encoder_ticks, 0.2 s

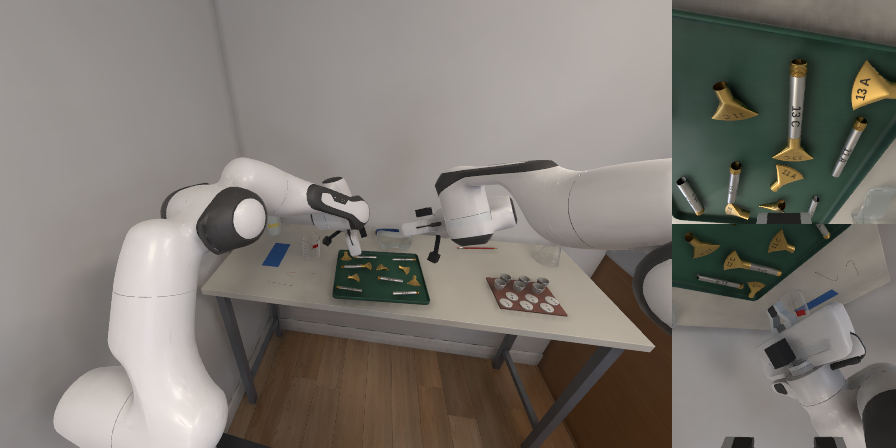R joints 6 10 20 114 80 33 -85, 657 -31 256, 34 79 -50, -80 53 30, 32. L joints -4 32 23 97 6 45 -62, 729 136 109, 8 -30 -95, 96 29 -1, 0. Camera -77 21 689, 84 20 -51, 23 -97 0
2114,2161,2279,3344,2962,2423,1078,32,2007,2408,2305,3149,2116,2556,1340,0

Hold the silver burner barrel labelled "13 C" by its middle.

2114,2161,2279,3344,2961,2423,1078,32,2048,2431,2265,3118,2054,2588,1383,32
